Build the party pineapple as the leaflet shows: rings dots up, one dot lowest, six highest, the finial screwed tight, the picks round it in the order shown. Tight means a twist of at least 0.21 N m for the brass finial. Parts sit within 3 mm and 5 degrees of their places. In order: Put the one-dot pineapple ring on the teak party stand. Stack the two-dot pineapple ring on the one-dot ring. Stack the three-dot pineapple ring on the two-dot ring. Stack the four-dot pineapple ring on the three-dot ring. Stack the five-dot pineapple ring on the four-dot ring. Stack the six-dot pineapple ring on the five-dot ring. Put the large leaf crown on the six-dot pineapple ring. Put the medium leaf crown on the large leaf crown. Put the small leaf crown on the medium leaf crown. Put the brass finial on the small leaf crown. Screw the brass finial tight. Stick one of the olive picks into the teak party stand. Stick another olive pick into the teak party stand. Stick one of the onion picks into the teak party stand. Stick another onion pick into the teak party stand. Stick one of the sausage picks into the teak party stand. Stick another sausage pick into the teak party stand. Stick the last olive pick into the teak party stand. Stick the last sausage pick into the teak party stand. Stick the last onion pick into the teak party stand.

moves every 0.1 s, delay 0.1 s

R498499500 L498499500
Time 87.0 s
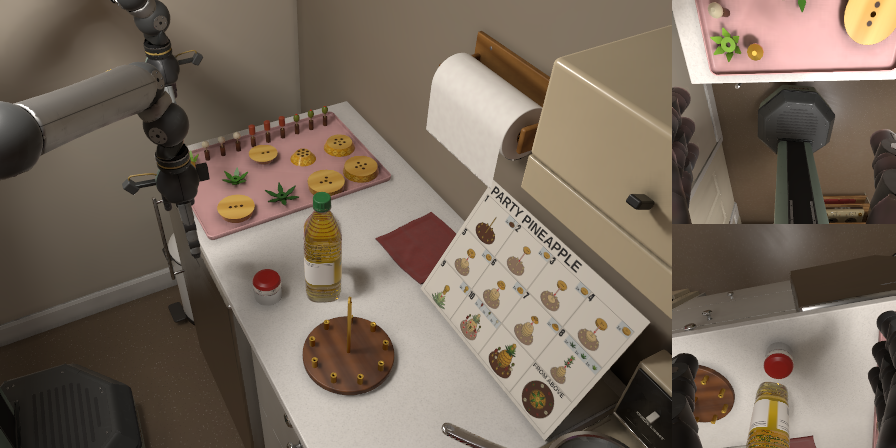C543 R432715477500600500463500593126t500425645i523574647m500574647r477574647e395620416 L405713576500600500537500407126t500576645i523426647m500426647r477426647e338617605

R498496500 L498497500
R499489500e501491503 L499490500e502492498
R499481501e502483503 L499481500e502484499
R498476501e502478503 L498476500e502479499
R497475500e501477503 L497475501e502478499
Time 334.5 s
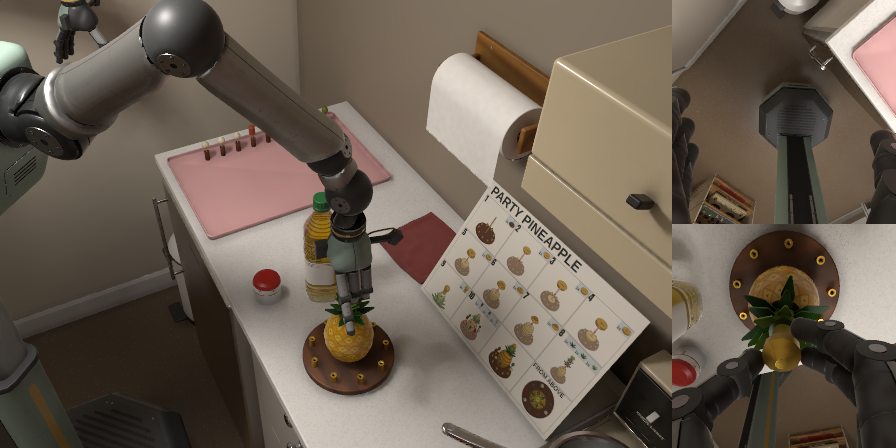C543 R510723443500600501528501404025t500476645i523514647m500520646r477600631e456592432 L351698612500600500594500466126t500576645i523426647m500426647r477426647e286602581

Rt500502499i500498499
Rt500506498i500496498m500497499r500501499
Rt500507498m500496499r500497502
Ri500496498r500495504
Rt500507498i500495498m500496499r500494504
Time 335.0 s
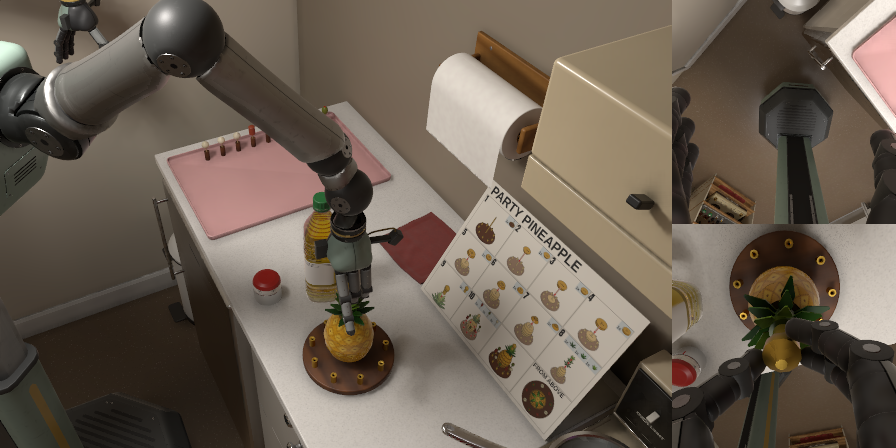C543 R510723443500600501528501404023t500478645i523510647m500519646r477598633e456593432 L351698612500600500594500466126t500576645i523426647m500426647r477426647e286602581

R498498500500512500500t500508497i500494497m500495498r500496503
R498498501500534501500i500493497m500494498r500498502
R498499501500549501500t500509497
R499498501500554500500i500493497m500493498r500499500
R499498501500554500500t500510497i500492497m500492498
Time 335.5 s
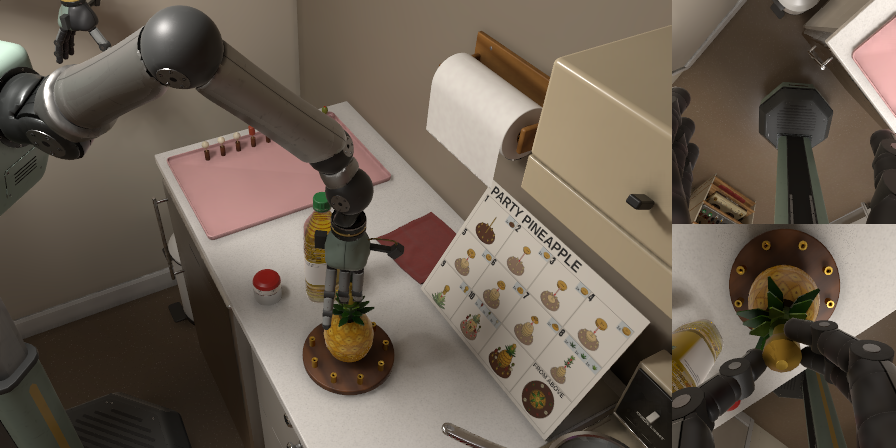C543 R509723444500600501476500403022t500479645i523510646m500518646r477589640e455594429 L351698612500600500594500466126t500576645i523426647m500426647r477426647e286602581

R500499501500554500500t500512496m500491498r500497502
R500498501500554501500i500491497r500495503e501515485
R501498501501553501500m500491497
R501499500500554500500r500498501
R501499499500553500500r500498501
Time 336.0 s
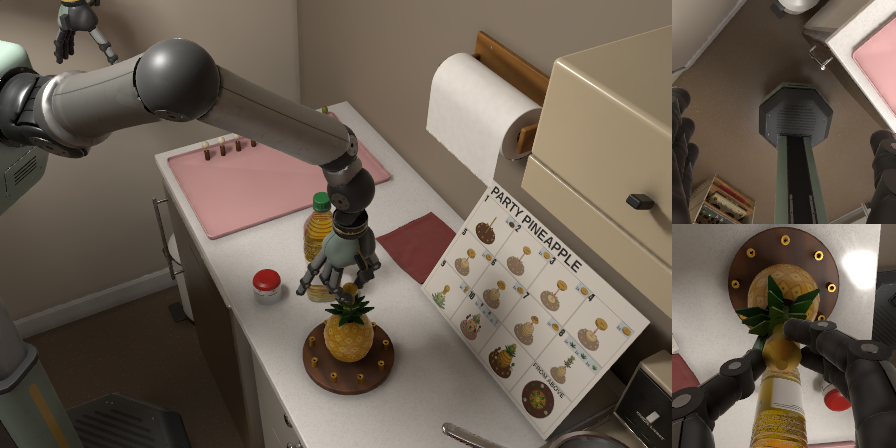C543 R510723445500600501405500468021t500479645i523509646m500518646r477584643e455601420 L351698612500600500594500466126t500576645i523426647m500426647r477426647e286602581

R501499499500554501500
R501499498500554501500
R501499498500554501500
R501499497500553501500
R500499497500553500500
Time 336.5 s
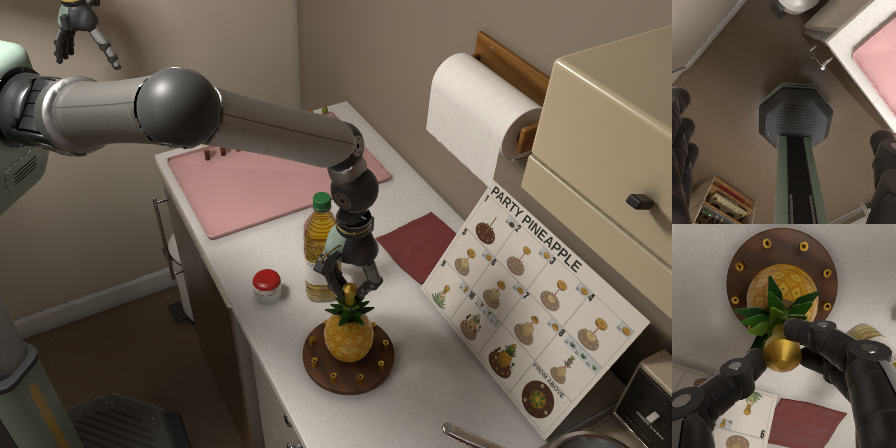C543 R512723445500600501423499564021t500479645i523509647m500518646r477583643e455608415 L351698612500600500594500466126t500576645i523426647m500426647r477426647e286602581

R500499497500554500500
R499499496500554501500e501517491
R499499496500555501500
R498499496500554501500
R497499496500553500500
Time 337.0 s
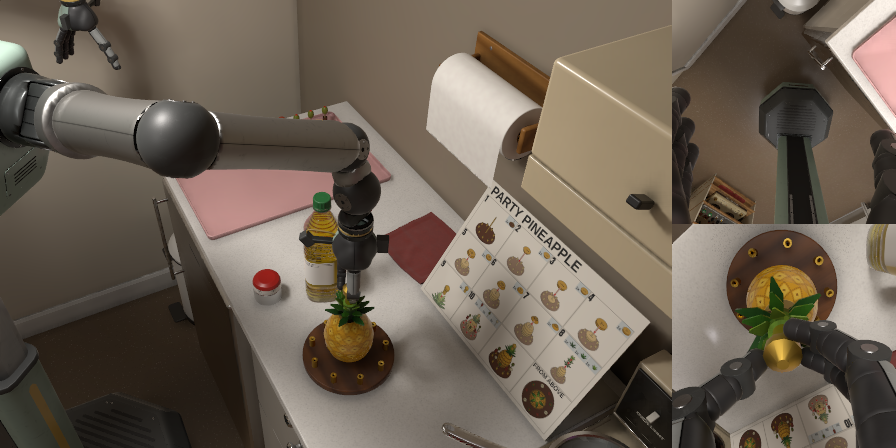C543 R513723444500600500513500599021t500480645i523509647m500518646r477583643e454615410 L351698612500600500594500466126t500576645i523426647m500426647r477426647e286602581

R497499496500554500500
R497499496500553501500
R496499497501553501500
R496499497500553501500
R496499498500542501500m500489496r500499500
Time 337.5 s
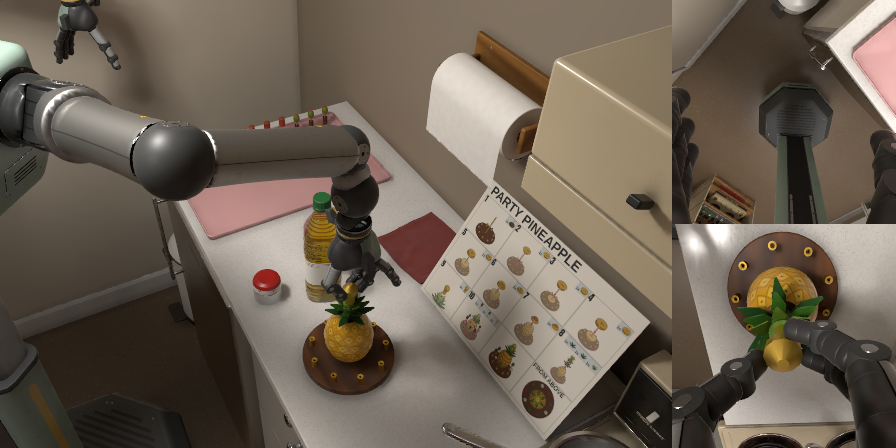C543 R512723443500600501591500541021t500480644i523509647m500519646r477583643e453621406 L351698612500600500594500466126t500576645i523426647m500426647r477426647e286602581

R497499498500520500500
Rr500498501
Rr500497501
hold
Rt500506498i500496498m500495498r500499500
Rt500501500i500499500m500499500r500502499
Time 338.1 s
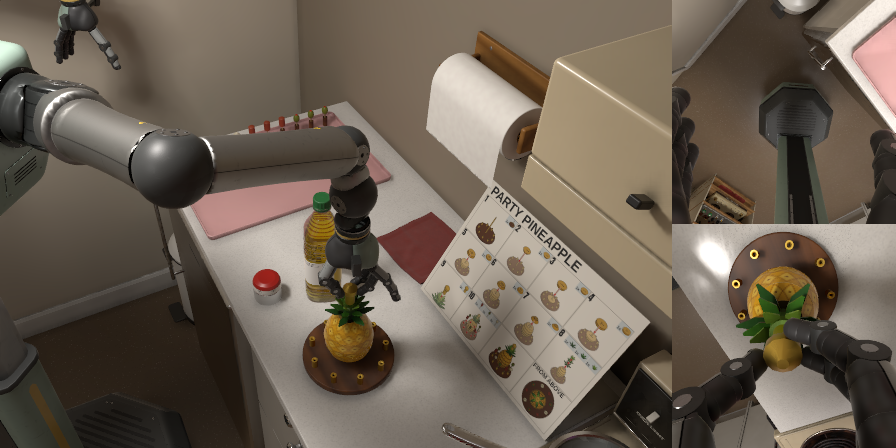C543 R511723443500600501599500515021t500480644i523509647m500518646r477580644e453623404 L351698612500600500594500466126t500576645i523426647m500426647r477426647e286602581

Rt500499500i500501500m500501500
Rt500499500
R499500499t500499500i500501500m500501500r500501500
Rt500499500
Rt500495500i500505500m500505500r500502499
Rt500490500i500513499m500508500r500511493
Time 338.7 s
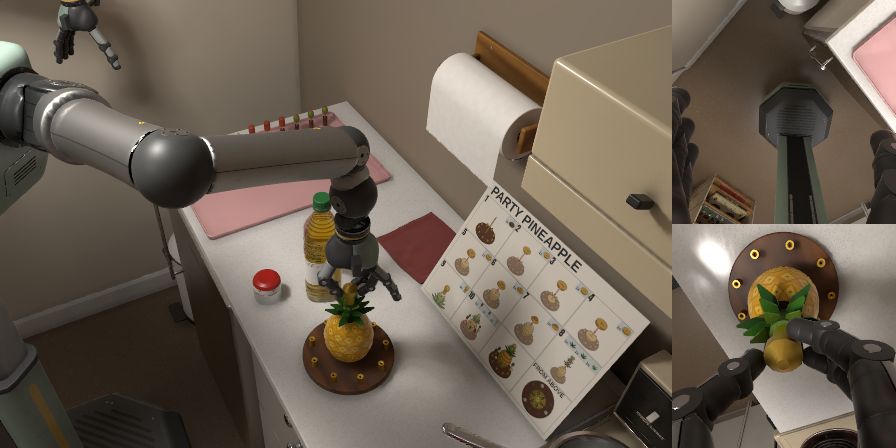C543 R511723443500600501599500515026t500478645i523511647m500521646r477581644e453623405 L351698612500600500594500466126t500576645i523426647m500426647r477426647e286602581

Rt500492500i500518499r500514492
Rt500496500m500503500r500515490
Rt500501500i500506500r500511492
Rm500499500r500507494
R499498500500488500500i500498500r500504496e502500502
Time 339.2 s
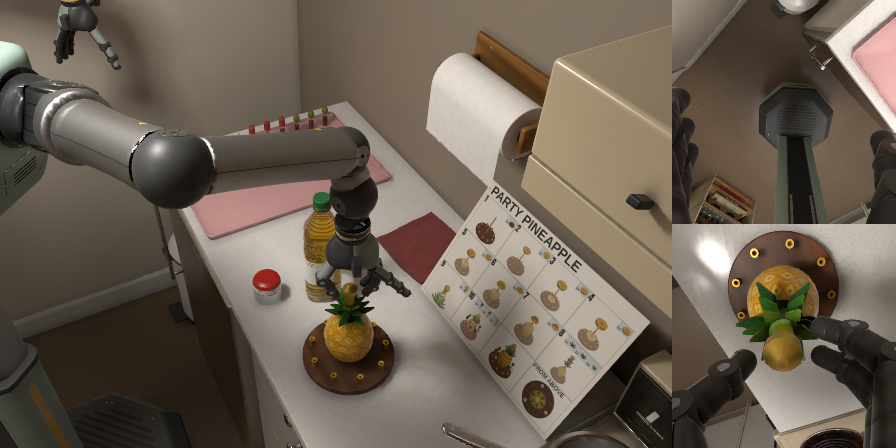C543 R511723442500600501599500515040t500470645i523528646m500528646r477598633e453623405 L351698612500600500594500466126t500576645i523426647m500426647r477426647e286603581

R500498500500467499500m500499500
R501499500500451499500r500502498
R500499501500447499500
R500499502500446499500e504492507
R500498502500446499500
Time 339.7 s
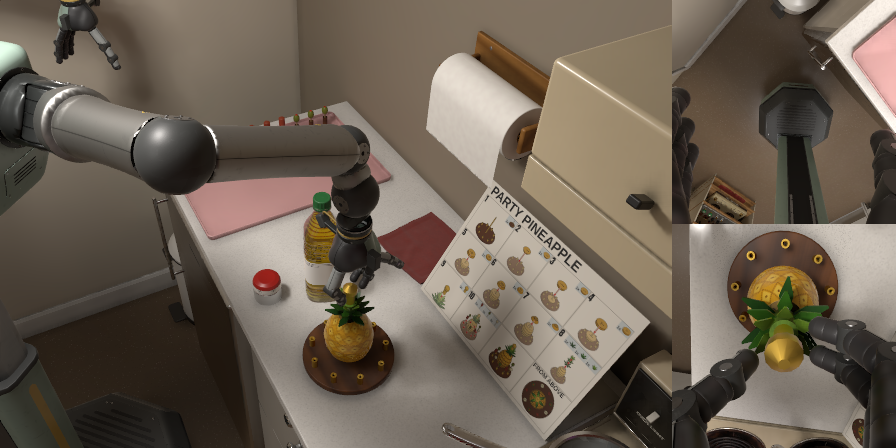C543 R512723443500600501563500577037t500472645i523526646m500527646r477602629e454619407 L351698612500600500594500466126t500576645i523426647m500426647r477426647e286603581

R500498502500447499500
R499499502500446499500
R497499502500446499500
R497498502500446499500
R497498502500446499500
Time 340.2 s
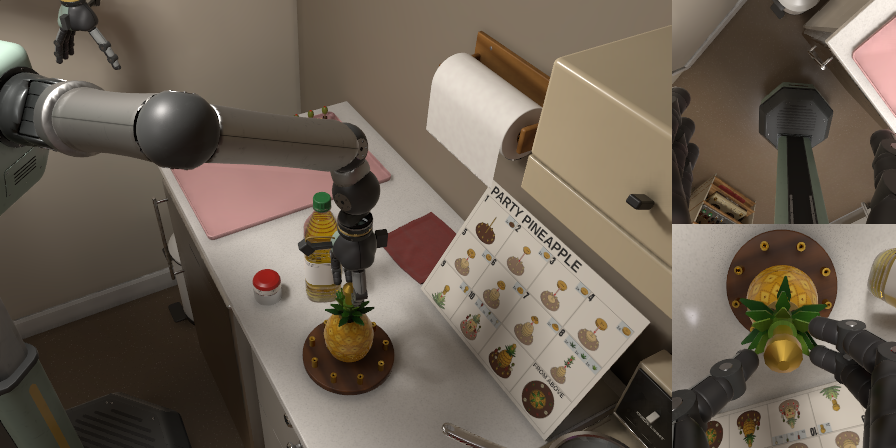C543 R512723444500600501468499595037t500472645i523526646m500527646r477602629e455613411 L351698612500600500594500466126t500576645i523426647m500426647r477426647e286602581

R497499501500447499500
R496499500500447499500e501491508
R496499500500446499500
R496499500500447499500
R496498499500447499500
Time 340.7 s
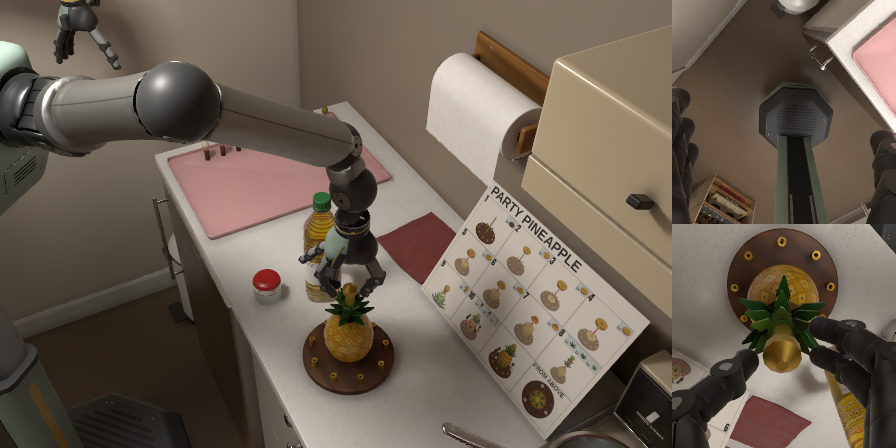C543 R511723445500600501403500523037t500472645i523526646m500527646r477602629e455606416 L351698612500600500594500466126t500576645i523426647m500426647r477426647e286603581

R495499499500446499500
R495499499500447499500
R497499498500447499500
R497499497500446499500
R497499497500446499500e501491512
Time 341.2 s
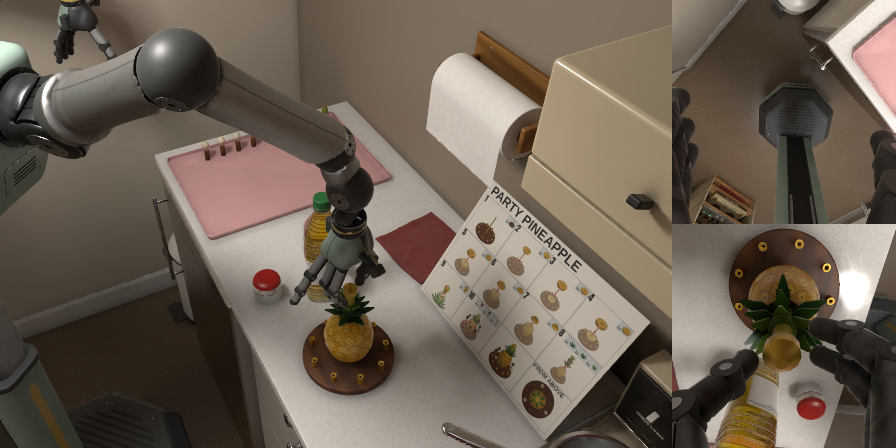C543 R510723445500600500429500430037t500472645i523526646m500527646r477602629e455599423 L351698612500600500594500466126t500576645i523426647m500426647r477426647e286602581

R498498497500447499500
R498498496500447500500
R499499496500445500500
R499499497500458499500
R499499498500479499500
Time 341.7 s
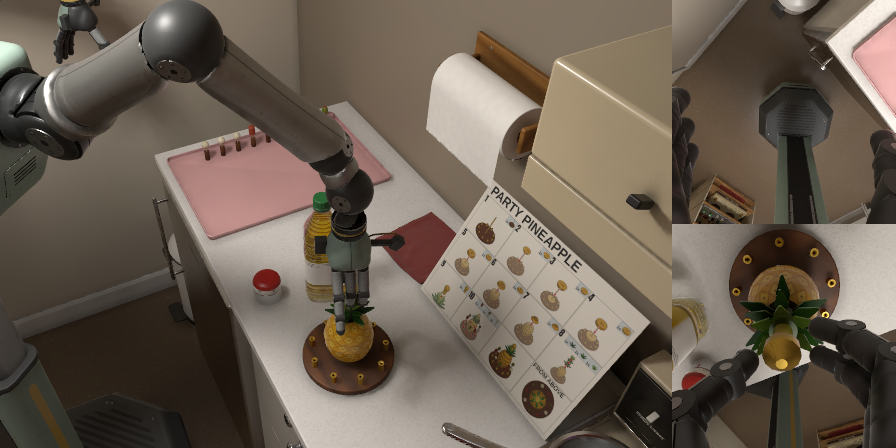C543 R510723443500600500520500402037t500472645i523526646m500527646r477602629e456593431 L351698612500600500594500466126t500576645i523426647m500426647r477426647e286602581

hold
hold
Rt500502500i500499500m500499500
Rt500505500i500496500m500495500
Rt500505500
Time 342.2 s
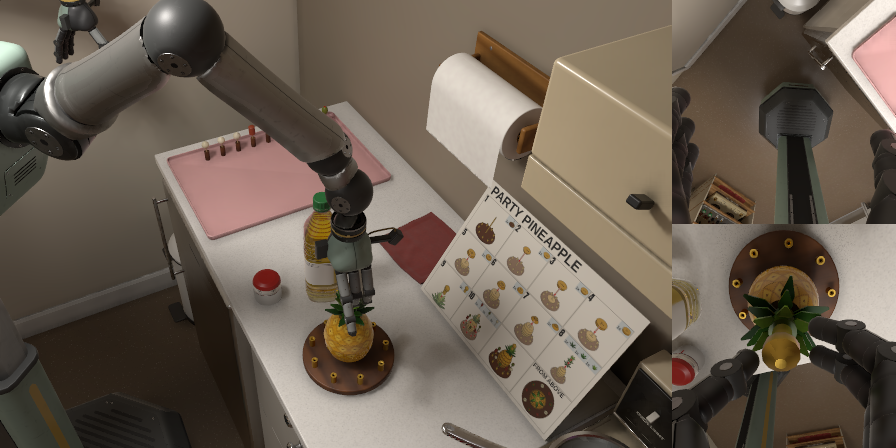C543 R510723443500600500529500404036t500473645i523526646m500526646r477602629e456593433 L351698612500600500594500466126t500576645i523426647m500426647r477426647e286602581

Rt500505500i500496500m500495500
Rt500505500i500496500m500495500
Rt500505500i500496500m500495500
Rt500499500i500496500m500495500
Rt500499500i500496500m500500501
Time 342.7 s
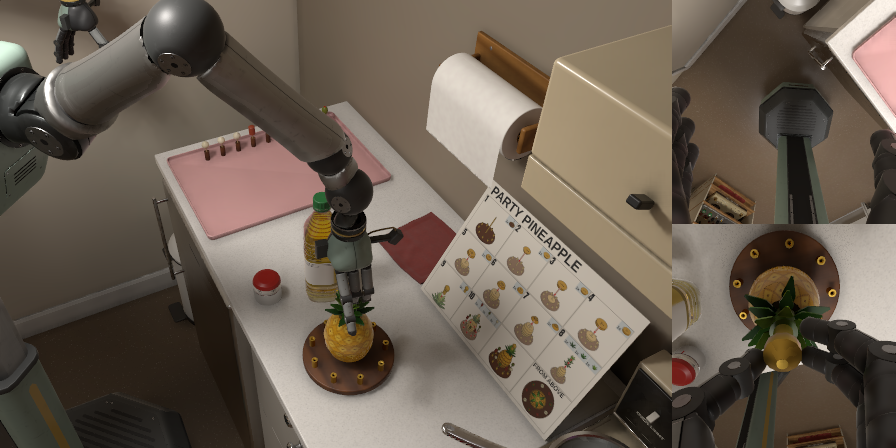C543 R510723443500600500529500404023t500478645i523520646m500520647r477602629e456593433 L351698612500600500594500466126t500576645i523426647m500426647r477426647e286603581

Ri500496501m500501500
Ri500496501
Ri500495500
Ri500494500
Ri500494500
Ri500494500
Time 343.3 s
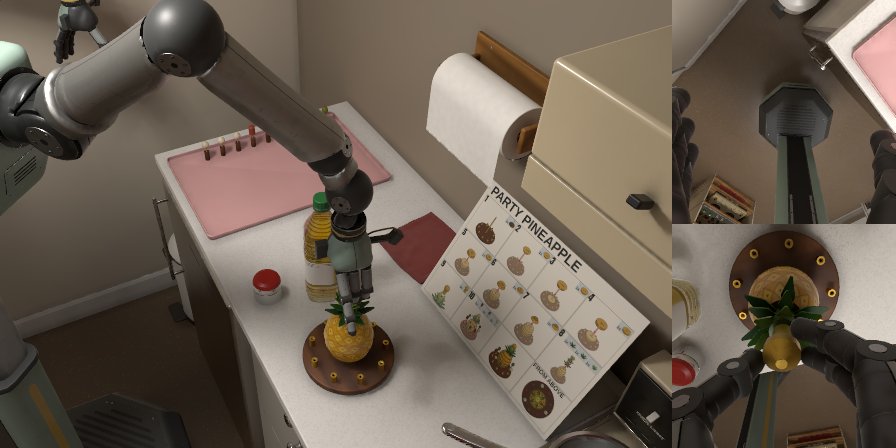C543 R510723443500600500529500404026t500477645i523514647m500520647r477602629e456593433 L351698612500600500594500466126t500576645i523426647m500426647r477426647e286603581

Ri500497500
Rt500505498i500497498m500496499r500499501
Rt500508497i500496497m500495498r500496504
Rt500507498r500494505
Rt500507498i500495498m500496499r500494505
Rt500508498i500494498m500495499r500494505
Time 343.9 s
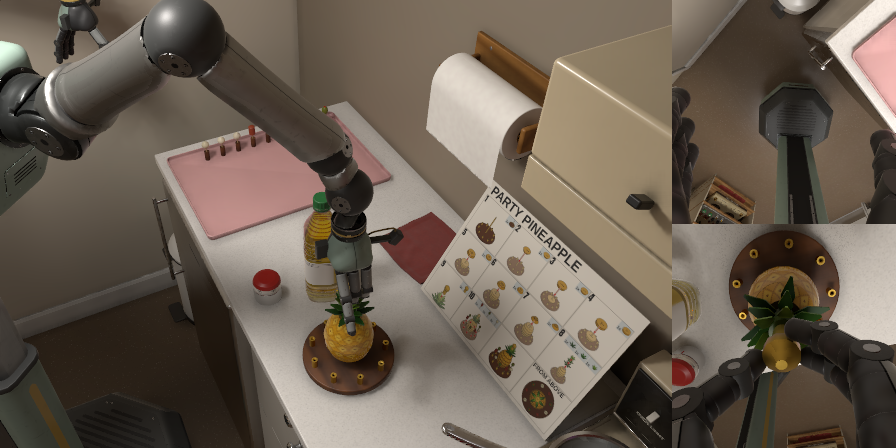C543 R510723443500600500529500404022t500478645i523510646m500518646r477598633e456593433 L351698612500600500594500466126t500576645i523426647m500426647r477426647e286603581

R498498499501504500500t500509497i500493497m500494498r500494505
R498498500501523500500m500493498r500493505
R498499501500542500500
R499498502500552501500t500509497
R499498502500553501500t500510497i500492498m500492498r500496502e500513483
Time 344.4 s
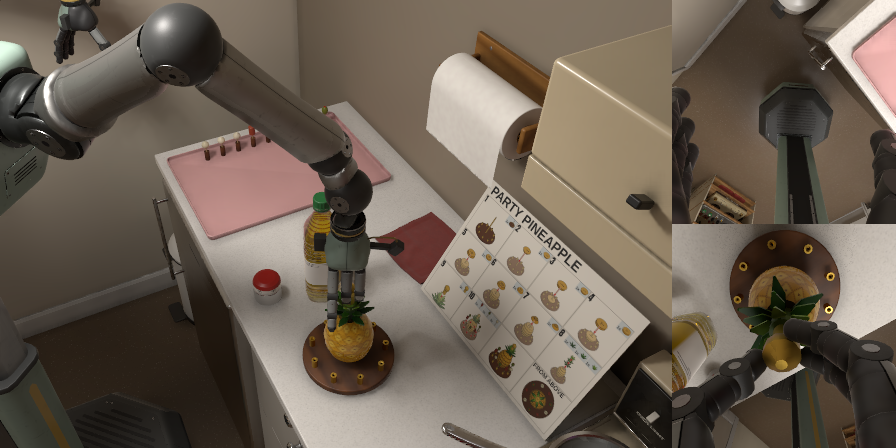C543 R509723444500600501486501401021t500479644i523509646m500518646r477589640e455594429 L351698612500600500594500466126t500576645i523426647m500426647r477426647e286602581

R500499502500553501500t500512496i500491497m500491497r500495503
R500499501500554500500r500495503
R500499501500554500500t500512496r500495502
R501499501500554501500r500497501
R501499500500554501500m500491497r500497501
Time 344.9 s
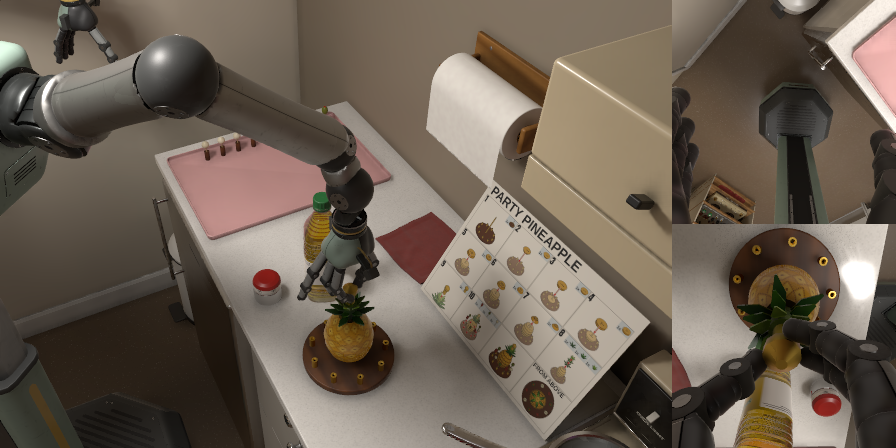C543 R510723445500600501414501449021t500479645i523509646m500518646r477583643e455600421 L351698612500600500594500466126t500576645i523426647m500426647r477426647e286602581

R501499499500554501500r500496502
R501499499500555501500
R501499498500554500500
R501499498500553500500
R501499497500553501500e501516490
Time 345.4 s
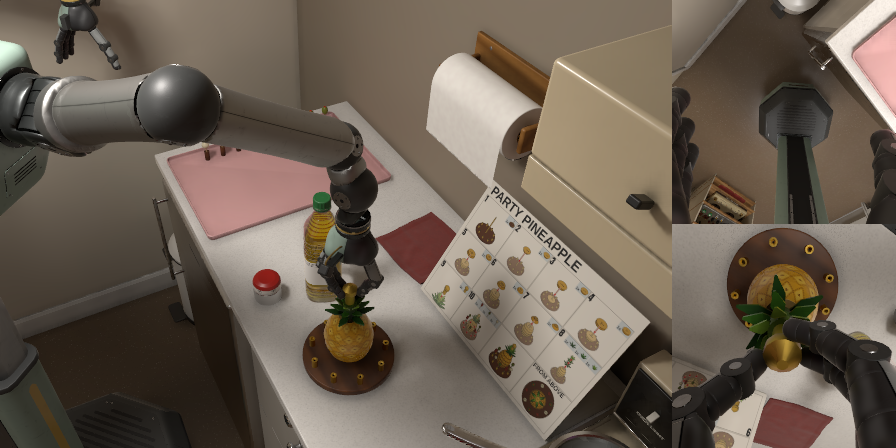C543 R512723445500600501417500556021t500479644i523509646m500518646r477578645e455607415 L351698612500600500594500466126t500576645i523426647m500426647r477426647e286602581

R500499497501553501500
R500499496500555501500
R499499496500554501500
R499499496500554500500
R498499496500553500500
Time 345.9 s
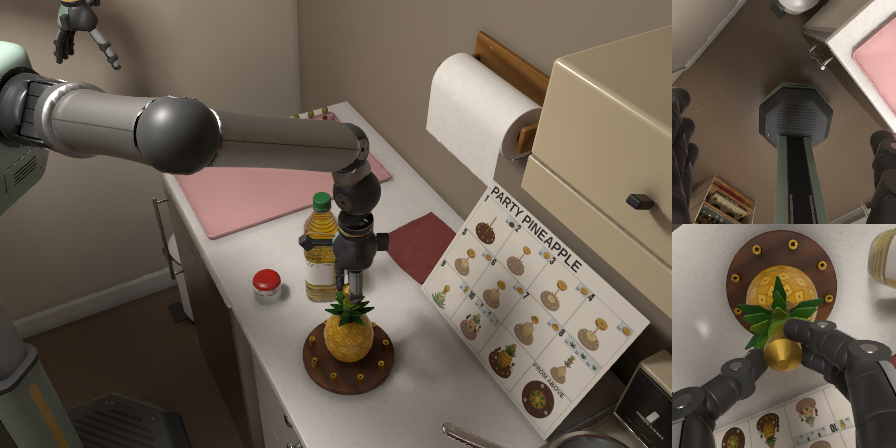C543 R512723444500600501493499600021t500480644i523509647m500518646r477578645e455614410 L351698612500600500594500466126t500576645i523426647m500426647r477426647e286602581

R498499496500555501500
R497499496500555501500
R497499497500554501500e499514493
R496499497500553501500
R496499497500550500500
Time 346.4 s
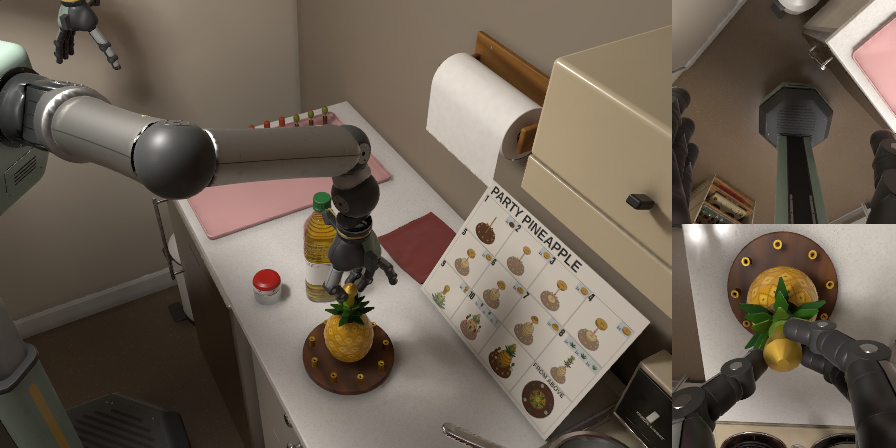C543 R512723443500600501586500551021t500480644i523509647m500518646r477578645e453620406 L351698612500600500594500466126t500576645i523426647m500426647r477426647e286603581

R497499498500531500500
hold
R499499498500502500500
R499499498500500500500
Rt500508497i500493497m500492497
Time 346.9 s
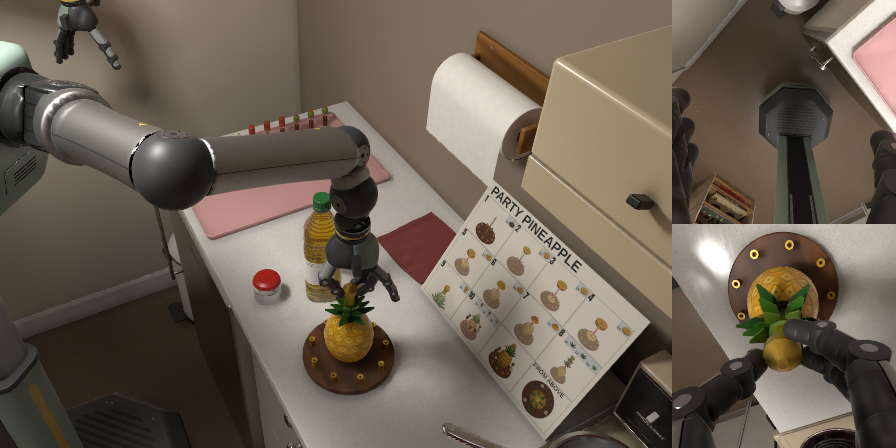C543 R511723443500600501599500515021t500480644i523509647m500518646r477578645e453623404 L351698612500600500594500466126t500576645i523426647m500426647r477426647e286603581

Rt500503499i500498499m500497499
Rt500499500i500501500m500501500
hold
Rt500499500i500501500m500501500
Rt500499500i500501500m500501500
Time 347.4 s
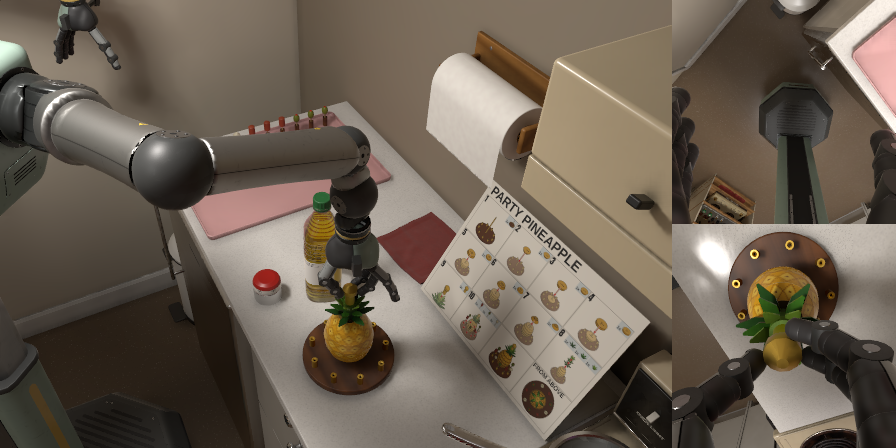C543 R511723443500600501599500515024t500478645i523510647m500520646r477578645e453623404 L351698612500600500594500466126t500576645i523426647m500426647r477426647e286602581

Rt500497500i500503500m500503500
Rt500493500i500509500m500506500r500508496
Rt500492500i500516499m500507500r500514492
Rt500495500i500519498m500505500r500514492
R498499500t500498500i500510499m500501500r500513491
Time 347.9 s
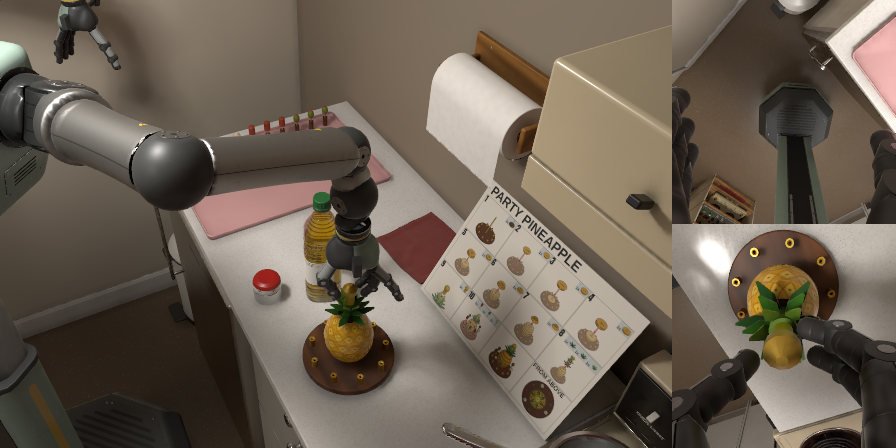C543 R512723442500600501599500515037t500472645i523522646m500526646r477587640e453623404 L351698612500600500594500466126t500576645i523426647m500426647r477426647e286602581

Rt500501500i500503500r500512491
R499499500500496500500i500498501r500509493
R500499501500478499500r500506495
R500499501500458499500
R500498501500447499500e504492507
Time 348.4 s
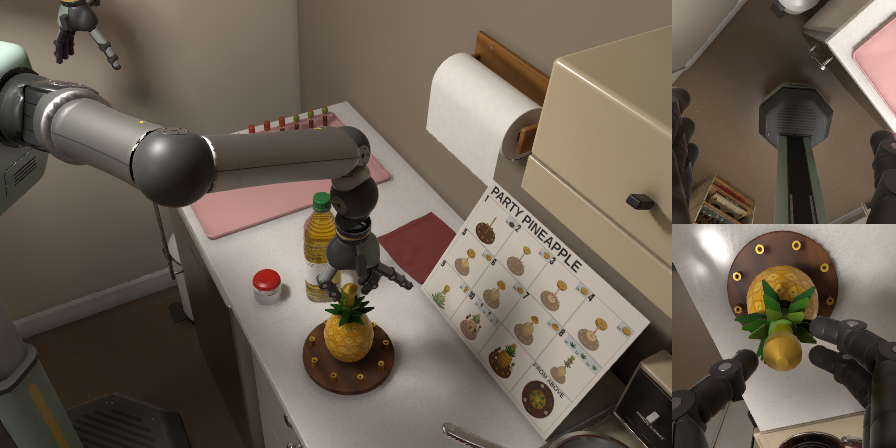C543 R512723443500600501593500537037t500472645i523527646m500526646r477601630e453622405 L351698612500600500594500466126t500576645i523426647m500426647r477426647e286603581

R500498501500447499500
R500499502500447499500
R500499502500446499500
R499499502500447499500
R498498502500447499500
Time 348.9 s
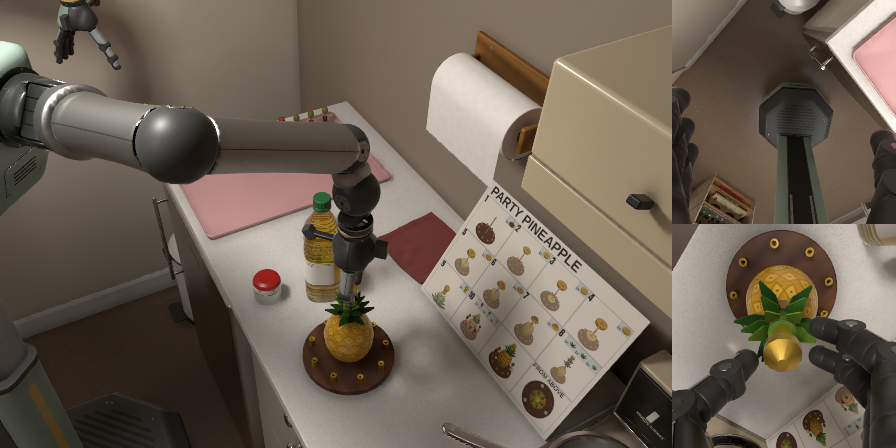C543 R513723444500600501518499598037t500472645i523527647m500526646r477602629e454616409 L351698612500600500594500466126t500576645i523426647m500426647r477426647e286602581

R498498502500447499500
R498498502500445499500e502491508
R496499501500445499500
R496499501500447499500
R496499500500447499500
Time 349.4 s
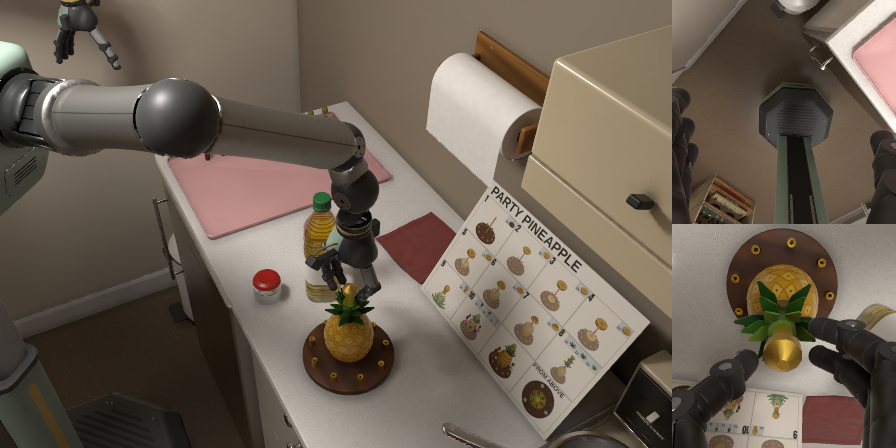C543 R512723445500600501426500567037t500472645i523527647m500526646r477602629e455610413 L351698612500600500594500466126t500576645i523426647m500426647r477426647e286603581

R496499500500447499500
R496499500500446499500
R496499499500447499500
R496499499500446499500
R496498498500446499500e501490511
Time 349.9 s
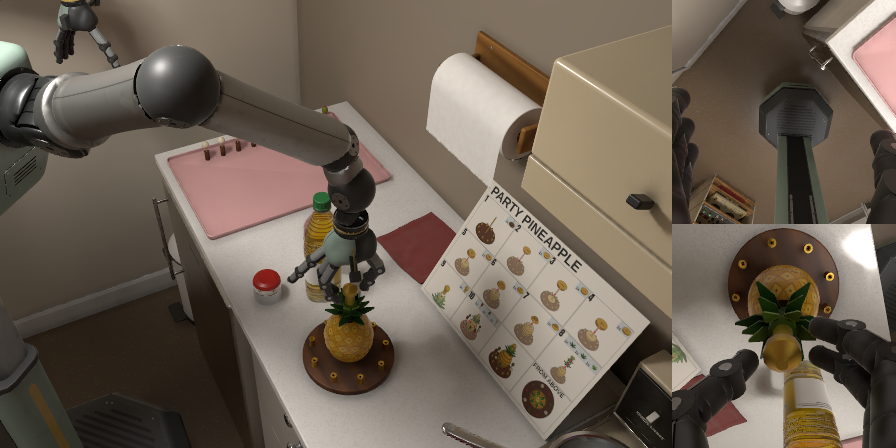C543 R510723445500600501404500473037t500472645i523527647m500526646r477602629e455603419 L351698612500600500594500466126t500576645i523426647m500426647r477426647e286603581

R497498497500447499500e501491510
R497499497500447499500
R497499497500446499500
R497499497500446499500
R498499496500446499500
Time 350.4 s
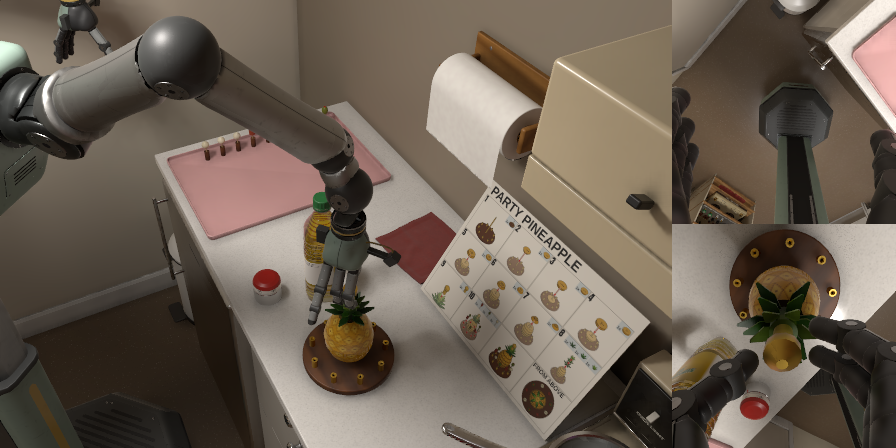C543 R510723444500600501472501404037t500472645i523527647m500526646r477602629e455596426 L351698612500600500594500466126t500576645i523426647m500426647r477426647e286602581

R499499497500451500500
R499499497500469500500
hold
hold
hold
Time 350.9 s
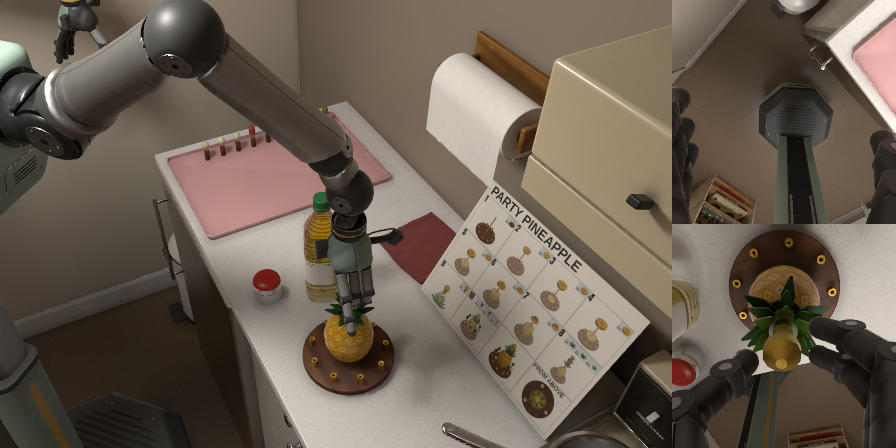C543 R510723443500600500529501404037t500472645i523527647m500526646r477602629e456593432 L351698612500600500594500466126t500576645i523426647m500426647r477426647e286602581

Rt500503500i500497500m500497500
R499498500t500505500i500495500m500495500
Ri500495500
Rt500505500i500495500m500495500
Rt500505500i500495500m500495500
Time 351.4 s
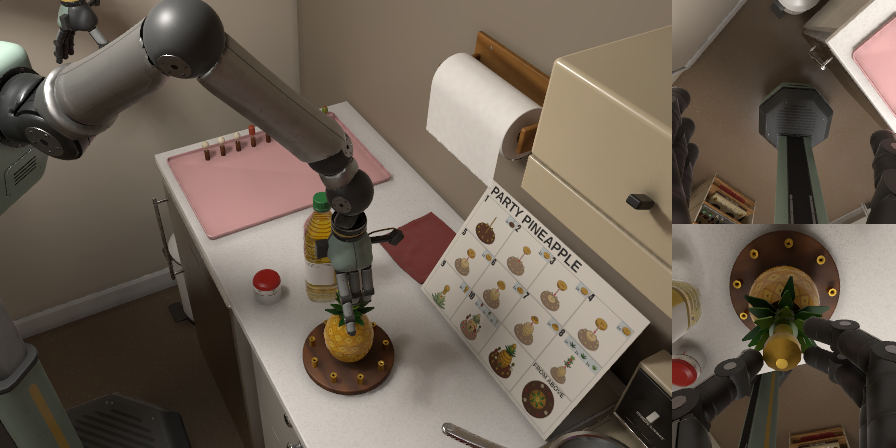C543 R510723443500600501528501404028t500476645i523522647m500522646r477602629e456593432 L351698612500600500594500466126t500576645i523426647m500426647r477426647e286602581

Rt500505500i500495500m500495500
Rt500499500i500495500m500498500
Rt500499500i500495500m500501500
Ri500495500
Ri500495500
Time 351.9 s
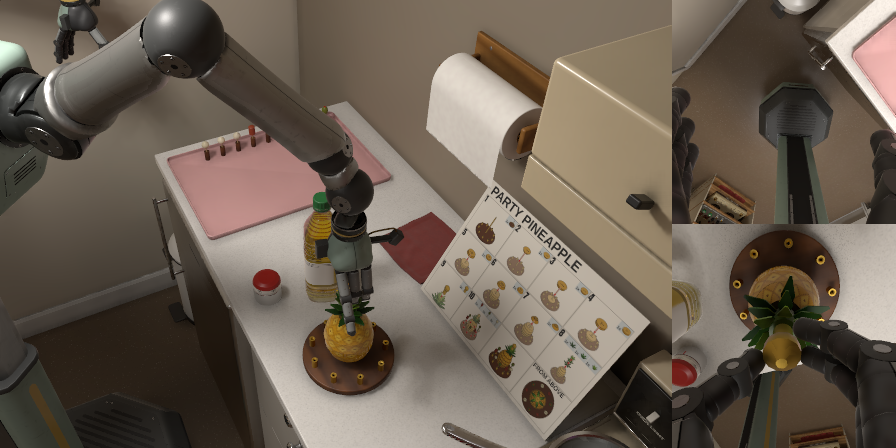C543 R510723443500600501528501404025t500477645i523515647m500520647r477602629e456593432 L351698612500600500594500466126t500576645i523426647m500426647r477426647e286602581

Ri500495500
Ri500495500
Ri500495500m500499500
Rt500505499i500497499m500496499
Rt500511496i500494496m500492497r500495504
Rt500512496i500492496m500491497r500494505
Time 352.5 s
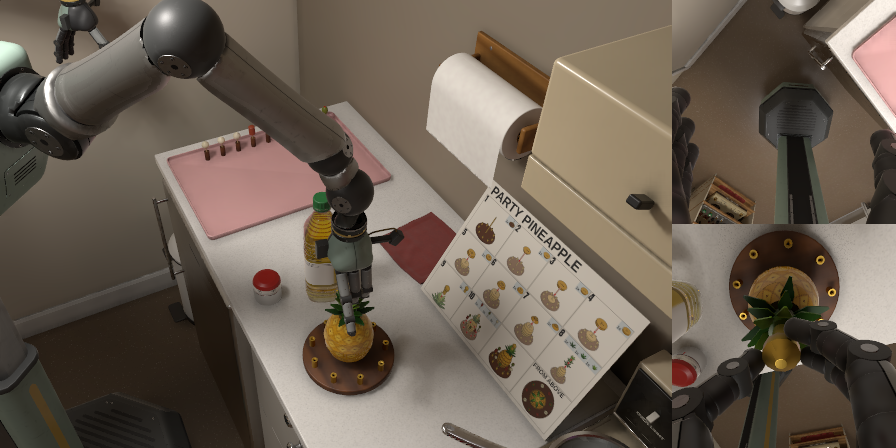C543 R510723443500600501528501404024t500477645i523509647m500519647r477602629e456593432 L351698612500600500594500466126t500576645i523426647m500426647r477426647e286602581

Rt500513495i500491496m500490497r500494505
Rt500515495i500490496m500488496r500494505
R498499499500511500500t500516494m500487496r500493505
R498499500500533500500i500490496r500493505
R498499501500549500500t500516494r500493504
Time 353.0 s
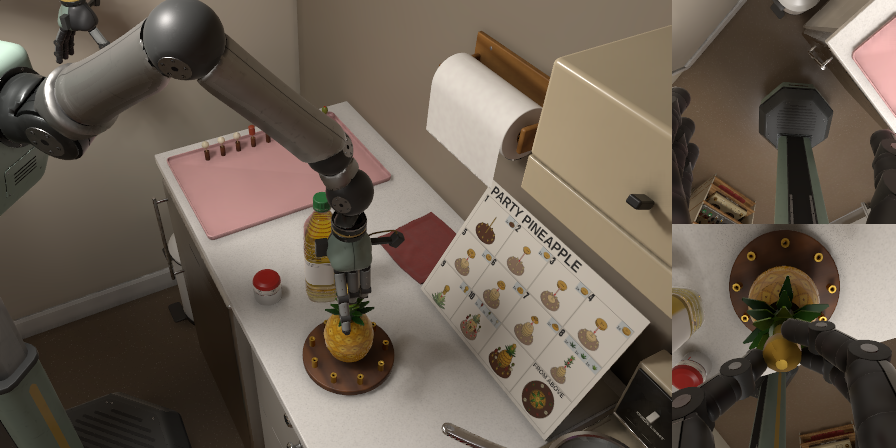C543 R510723443500600500515500401021t500479644i523507646m500518646r477592637e456593432 L351698612500600500594500466126t500576645i523426647m500426647r477426647e286602581

R499499502501553500500t500517493i500489495m500486495r500493504e499512482
R499499502501553501500t500520492i500488494m500484494r500493504
R500499501500553501500t500522490i500486493m500482493r500493504
R500499501500554501500t500523490i500486493m500481493r500493503
R501498501500553501500
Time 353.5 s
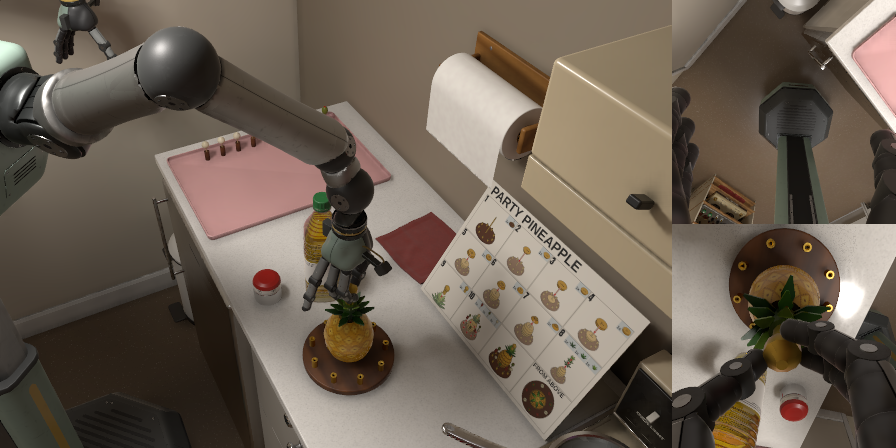C543 R510723445500600501425500433020t500480644i523507645m500518646r477582643e455599423 L351698612500600500594500466126t500576645i523426647m500426647r477426647e286602581

R501498500500554501500r500497501
R501499500500555500500
R501499499500555500500e500516487
R501498499500554501500
R501499498500554501500t500520492i500488495m500482493r500499501
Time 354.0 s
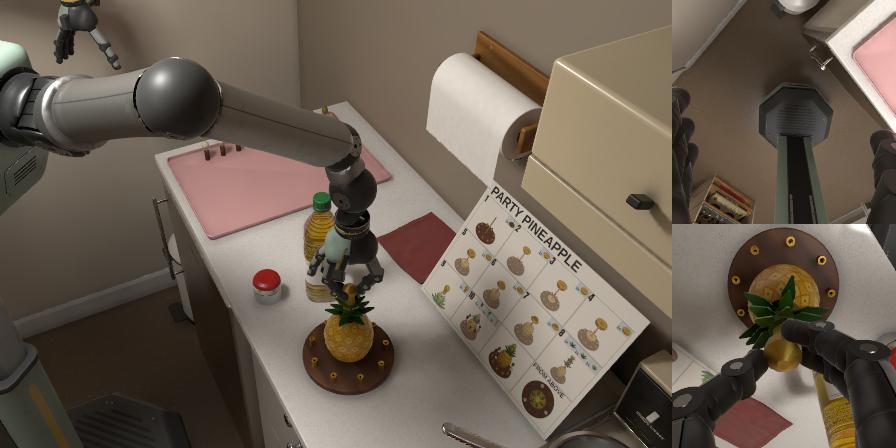C543 R511723445500600501404500528020t500480644i523507645m500518646r477578645e455605416 L351698612500600500594500466126t500576645i523426647m500426647r477426647e286602581

R501499498500553500500t500515494i500491496m500486494
R500498497500553500500t500516494i500490496m500484494
R500499497500555501500t500515494i500491496m500485494
R500499497500554501500
R499499496500554500500
